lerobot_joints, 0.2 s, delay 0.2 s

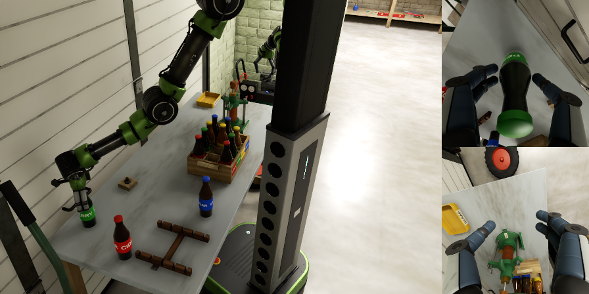R joints 52 15 82 36 -80 113, 447 -578 244, 0 0 -100, -97 -24 0, 68, tips 0 -43 145, 12 42 147, -12 42 147. L joints 63 26 42 41 -76 73, 367 634 111, 0 0 -100, 86 -51 0, 57, tips 0 37 146, 12 -36 146, -12 -37 146. Torso joints 837. Base. Camera -654 1039 1040, 54 -62 -56, -74 -67 2
{"right_j1.pos": 51.7, "right_j2.pos": 14.9, "right_j3.pos": 81.5, "right_j4.pos": 36.4, "right_j5.pos": -79.6, "right_j6.pos": 113.4, "right_grip.pos": 54, "right_thumb_x.pos": 0.0, "right_thumb_y.pos": -42.9, "right_thumb_z.pos": 145.4, "right_index_x.pos": 11.5, "right_index_y.pos": 42.1, "right_index_z.pos": 146.9, "right_middle_x.pos": -11.5, "right_middle_y.pos": 42.1, "right_middle_z.pos": 146.9, "left_j1.pos": 63.4, "left_j2.pos": 25.9, "left_j3.pos": 42.2, "left_j4.pos": 41.5, "left_j5.pos": -75.8, "left_j6.pos": 72.9, "left_grip.pos": 45, "left_thumb_x.pos": 0.0, "left_thumb_y.pos": 37.5, "left_thumb_z.pos": 145.7, "left_index_x.pos": 11.5, "left_index_y.pos": -36.4, "left_index_z.pos": 146.4, "left_middle_x.pos": -11.5, "left_middle_y.pos": -36.6, "left_middle_z.pos": 146.3, "t1.pos": 836.8, "forward.pos": 0.0, "left.pos": 0.0, "turn_left.pos": 0.0}

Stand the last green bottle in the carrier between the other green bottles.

{"right_j1.pos": 51.7, "right_j2.pos": 14.9, "right_j3.pos": 81.6, "right_j4.pos": 36.4, "right_j5.pos": -79.6, "right_j6.pos": 113.4, "right_grip.pos": 54, "right_thumb_x.pos": 0.0, "right_thumb_y.pos": -43.2, "right_thumb_z.pos": 145.4, "right_index_x.pos": 11.5, "right_index_y.pos": 42.5, "right_index_z.pos": 146.9, "right_middle_x.pos": -11.5, "right_middle_y.pos": 42.5, "right_middle_z.pos": 146.9, "left_j1.pos": 63.3, "left_j2.pos": 26.4, "left_j3.pos": 40.3, "left_j4.pos": 41.7, "left_j5.pos": -74.4, "left_j6.pos": 71.9, "left_grip.pos": 46, "left_thumb_x.pos": 0.0, "left_thumb_y.pos": 37.8, "left_thumb_z.pos": 145.8, "left_index_x.pos": 11.5, "left_index_y.pos": -36.8, "left_index_z.pos": 146.4, "left_middle_x.pos": -11.5, "left_middle_y.pos": -37.0, "left_middle_z.pos": 146.4, "t1.pos": 836.7, "forward.pos": 0.2, "left.pos": 0.0, "turn_left.pos": 0.0}
